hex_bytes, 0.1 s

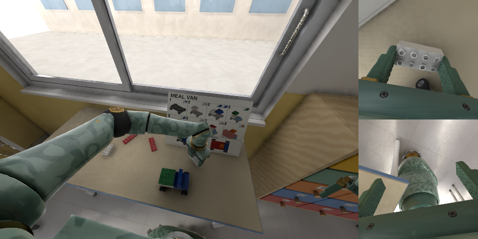R 474 413 39, -4 99 -15, 47 -12 -88, 110. L 83 565 280, 1 100 0, 56 0 -83, 62. Base. Camera 615, 0 72 70, 100 0 0

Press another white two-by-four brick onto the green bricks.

8008008008008008000007EB80D7627FF80394B860800800800
